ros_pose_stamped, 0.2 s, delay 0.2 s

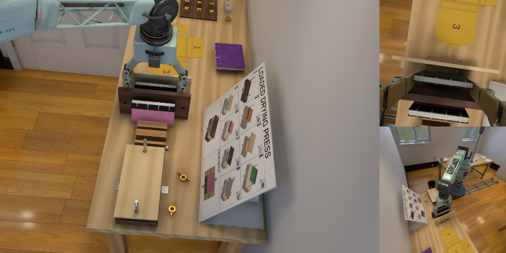R 731 -842 113, 7 0 -100, -1 -100 0, 141. Base. Camera -70 -893 995, 60 -6 -80, 3 -100 10
pose: {position: {x: 0.7313, y: -0.8422, z: 0.1125}, orientation: {x: 0.999, y: -0.006, z: 0.034, w: 0.002}}
gripper: {position: 0.1408}
base: {forward: 0.0000, left: 0.0000, turn_left: 0.000}

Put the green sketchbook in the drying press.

pose: {position: {x: 0.7312, y: -0.8419, z: 0.1197}, orientation: {x: 0.999, y: -0.006, z: 0.034, w: 0.002}}
gripper: {position: 0.1275}
base: {forward: 0.0000, left: -0.0001, turn_left: 0.000}
